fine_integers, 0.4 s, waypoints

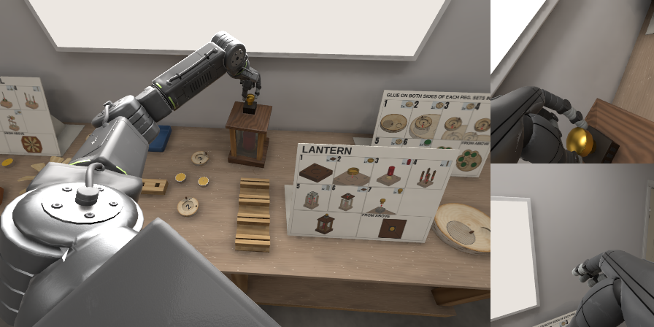R 509 -216 745, 37 69 -62, 92 -19 33, 81, tips 13 -10 103, 18 89 104, 3 89 105, -11 90 102, -24 88 86. L 619 432 270, -2 3 -100, -100 -8 2, 9, tips 2 -23 105, 25 -52 106, 5 -38 58, -8 -35 52, -18 -33 47. Base. Head 39 51. Camera 113 48 706, 49 40 -78, 62 -78 0
50862,-21550,74529,-18857,-17926,-11957,8060,1256,-1029,10331,1775,8899,10427,331,8948,10526,-1054,8991,10218,-2363,8786,8575,61924,43226,26975,-23041,21277,498,892,167,-2337,10482,2535,-5178,10589,544,-3799,5848,-816,-3479,5213,-1799,-3334,4701,0,0,0,6749,8864

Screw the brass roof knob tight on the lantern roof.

50878,-21515,74529,-18865,-17944,-11950,8060,1253,-1026,10332,1776,8898,10428,330,8947,10526,-1056,8989,10218,-2363,8785,8576,61945,43248,26922,-23037,21287,501,1530,214,-1799,10491,2528,-5803,10593,542,-3799,5858,-819,-3479,5228,-1746,-3336,4614,1,-16,1,6763,8860
